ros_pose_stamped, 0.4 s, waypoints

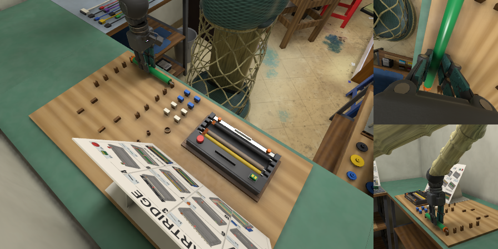R 542 -153 53, 0 0 -100, 99 -15 0, 24. Camera 986 290 585, -45 -26 -85, -51 86 1
pose: {position: {x: 0.5424, y: -0.1534, z: 0.0528}, orientation: {x: 0.757, y: 0.654, z: 0.003, w: 0.000}}
gripper: {position: 0.0237}

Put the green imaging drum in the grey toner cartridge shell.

pose: {position: {x: 0.5437, y: -0.1525, z: 0.0693}, orientation: {x: 0.757, y: 0.654, z: 0.003, w: 0.000}}
gripper: {position: 0.0138}
